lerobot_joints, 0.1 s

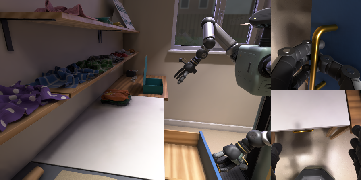R joints 136 20 -120 131 -63 -8 -74, 514 -84 972, 57 1 -82, 1 -100 0, 119, tips 0 -69 145, 23 67 147, 0 67 147, -23 67 147. L joints 45 91 -119 130 31 -36 -109, 342 393 663, 63 1 -77, 77 1 63, 0, tips 0 2 140, 23 5 142, 0 -8 147, -23 5 143. Torso joints 624. Base. Camera 632 1088 1268, 16 -93 -32, -98 -18 2
{"right_j1.pos": 136.4, "right_j2.pos": 20.2, "right_j3.pos": -119.7, "right_j4.pos": 131.0, "right_j5.pos": -63.0, "right_j6.pos": -8.3, "right_j7.pos": -74.4, "right_grip.pos": 94, "right_thumb_x.pos": 0.0, "right_thumb_y.pos": -69.3, "right_thumb_z.pos": 145.2, "right_index_x.pos": 23.0, "right_index_y.pos": 67.4, "right_index_z.pos": 147.0, "right_middle_x.pos": 0.0, "right_middle_y.pos": 67.5, "right_middle_z.pos": 147.0, "right_ring_x.pos": -23.0, "right_ring_y.pos": 67.2, "right_ring_z.pos": 147.1, "left_j1.pos": 44.6, "left_j2.pos": 90.7, "left_j3.pos": -119.5, "left_j4.pos": 129.8, "left_j5.pos": 30.7, "left_j6.pos": -35.8, "left_j7.pos": -108.5, "left_grip.pos": 0, "left_thumb_x.pos": 0.0, "left_thumb_y.pos": 1.8, "left_thumb_z.pos": 140.3, "left_index_x.pos": 23.0, "left_index_y.pos": 4.5, "left_index_z.pos": 142.4, "left_middle_x.pos": 0.0, "left_middle_y.pos": -7.7, "left_middle_z.pos": 147.5, "left_ring_x.pos": -23.0, "left_ring_y.pos": 4.7, "left_ring_z.pos": 143.0, "t1.pos": 624.3, "forward.pos": 0.0, "left.pos": 0.0, "turn_left.pos": 0.0}

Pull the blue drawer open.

{"right_j1.pos": 136.5, "right_j2.pos": 20.1, "right_j3.pos": -119.6, "right_j4.pos": 131.1, "right_j5.pos": -63.0, "right_j6.pos": -8.4, "right_j7.pos": -74.3, "right_grip.pos": 94, "right_thumb_x.pos": 0.0, "right_thumb_y.pos": -68.7, "right_thumb_z.pos": 145.3, "right_index_x.pos": 23.0, "right_index_y.pos": 66.7, "right_index_z.pos": 147.0, "right_middle_x.pos": 0.0, "right_middle_y.pos": 66.7, "right_middle_z.pos": 147.0, "right_ring_x.pos": -23.0, "right_ring_y.pos": 66.6, "right_ring_z.pos": 147.1, "left_j1.pos": 44.3, "left_j2.pos": 92.9, "left_j3.pos": -119.4, "left_j4.pos": 131.2, "left_j5.pos": 28.8, "left_j6.pos": -35.3, "left_j7.pos": -108.2, "left_grip.pos": 0, "left_thumb_x.pos": 0.0, "left_thumb_y.pos": -19.1, "left_thumb_z.pos": 126.3, "left_index_x.pos": 23.0, "left_index_y.pos": 12.2, "left_index_z.pos": 137.7, "left_middle_x.pos": 0.0, "left_middle_y.pos": 13.4, "left_middle_z.pos": 136.5, "left_ring_x.pos": -23.0, "left_ring_y.pos": 11.7, "left_ring_z.pos": 138.9, "t1.pos": 624.5, "forward.pos": 0.0, "left.pos": 0.0, "turn_left.pos": 0.0}
